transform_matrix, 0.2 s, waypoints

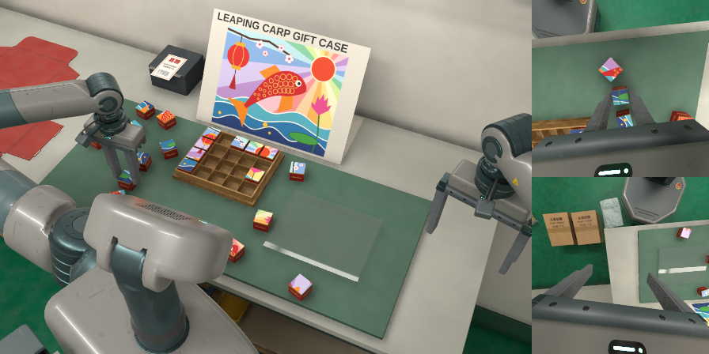R 579 -160 1051, 0 0 -100, -12 99 0, 128. L 327 579 848, 0 0 -100, -39 92 0, 42. Base. Camera -91 -339 1921, 46 47 -75, 71 -70 -1
right matrix: -0.993 -0.122 -0.005 0.579 -0.122 0.993 -0.002 -0.160 0.005 -0.001 -1.000 1.051; gripper: 0.128
left matrix: -0.920 -0.393 0.001 0.327 -0.393 0.920 -0.002 0.579 0.000 -0.002 -1.000 0.848; gripper: 0.042
base: 0.000 0.000 0.000

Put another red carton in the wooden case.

right matrix: -0.993 -0.122 -0.005 0.579 -0.122 0.993 -0.001 -0.161 0.005 -0.001 -1.000 1.051
left matrix: -0.921 -0.390 0.001 0.327 -0.390 0.921 -0.002 0.579 0.000 -0.003 -1.000 0.848; gripper: 0.032
